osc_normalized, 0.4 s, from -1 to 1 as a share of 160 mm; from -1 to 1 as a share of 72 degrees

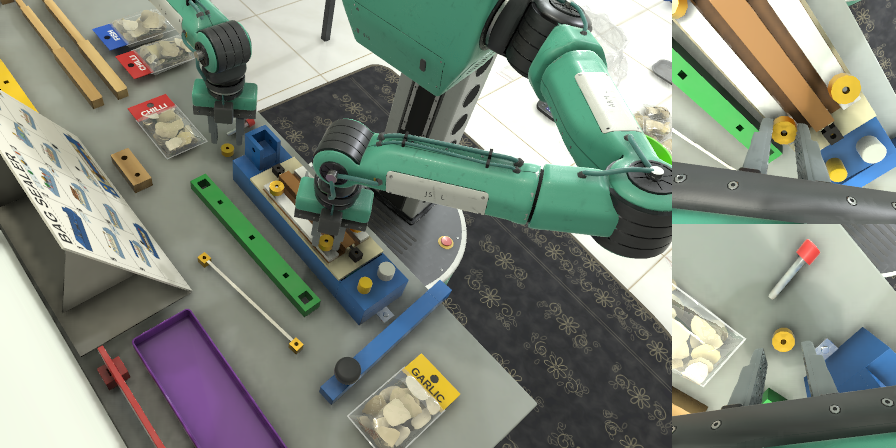R 473 -117 51, 0 0 -100, -70 71 0, 36. L 524 196 93, -1 0 -100, -56 83 0, 23. Base. Camera 966 497 854, -50 -33 -80, -68 72 13

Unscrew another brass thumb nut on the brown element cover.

[0.001, -0.001, 0.021, -0.002, 0.001, -0.667, 0.35, 0.001, 0.002, 0.002, 0.001, 0.004, 0.684, 1.00, 0.000, 0.000, 0.000]
